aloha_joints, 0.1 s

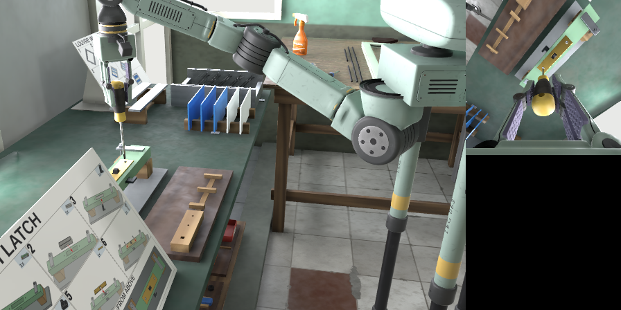R joints 44 111 -79 50 101 -112 71, 821 -180 1070, 0 0 -100, 87 49 0, 32. Torso joints 619. Base. Camera 599 956 1419, -4 -91 -41, -100 4 1
[0.771, 1.946, -1.374, 0.881, 1.754, -1.953, 1.240, 0.27, 0.619, 0.000, 0.000, 0.000]

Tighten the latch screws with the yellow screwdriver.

[0.775, 1.940, -1.363, 0.887, 1.746, -1.958, 0.736, 0.18, 0.619, 0.000, 0.000, 0.000]
